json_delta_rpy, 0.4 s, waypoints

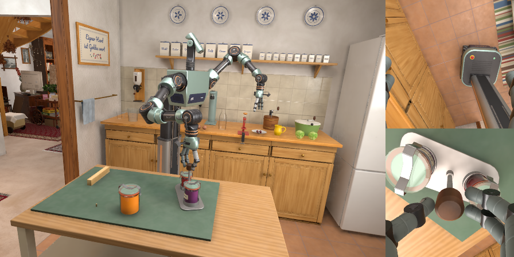R 450 -577 171, 0 0 -100, -93 37 0, 34, tips 0 -26 145, 12 25 147, -12 25 146. L 461 373 344, 0 0 -100, 0 -100 0, 126, tips 0 75 145, 12 -74 147, -12 -74 147. Base. Camera 999 -1461 604, -51 83 -24, 84 53 5

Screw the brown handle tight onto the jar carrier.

{"right": {"position": {"x": 0.0, "y": -0.9, "z": 0.0}, "rotation": {"roll": 0.1, "pitch": 0.1, "yaw": -2.5}, "grip": 0.20, "thumb": {"thumb_x": 0.0, "thumb_y": 2.7, "thumb_z": 0.0}, "index": {"index_x": 0.0, "index_y": -5.9, "index_z": 0.0}, "middle": {"middle_x": 0.0, "middle_y": -5.3, "middle_z": 0.0}}, "left": {"position": {"x": 0.0, "y": -0.1, "z": 0.0}}, "base": {"forward": 0.1, "left": -0.1, "turn_left": 0.0}}
